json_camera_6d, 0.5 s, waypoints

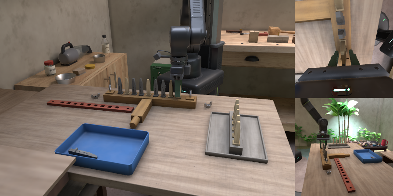R 127 -26 1028, 4 91 41, 26 -41 87, 34. Base. Camera 469, -4 -91 -41
{"arm": {"position": [0.127, -0.026, 1.028], "rotation": [-0.964, -0.073, 0.256, 0.263, -0.408, 0.874], "gripper": 0.034}, "base": [0.000, 0.000, 0.000]}

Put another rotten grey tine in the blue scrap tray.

{"arm": {"position": [0.084, -0.086, 1.012], "rotation": [-0.964, -0.072, 0.256, 0.263, -0.408, 0.874], "gripper": 0.034}, "base": [0.000, 0.000, 0.000]}
